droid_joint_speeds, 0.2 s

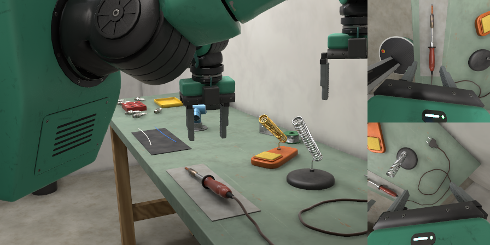R joints -25 119 16 107 112 -72 24, 506 -474 230, 0 0 -100, 0 -100 0, 110. L joints 89 -8 -92 94 -94 93 -42, 425 -179 151, 7 7 -99, 59 -81 -2, 60. Torso joints 660. Camera -394 -541 393, 87 44 -23, 44 -90 -6

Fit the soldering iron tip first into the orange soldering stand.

[0.00, 0.01, 0.00, 0.00, 0.00, 0.00, 0.00, 0.00, -0.17, -0.33, -0.22, -0.31, -0.18, -0.09, 0.59, 0.45, 0.000]
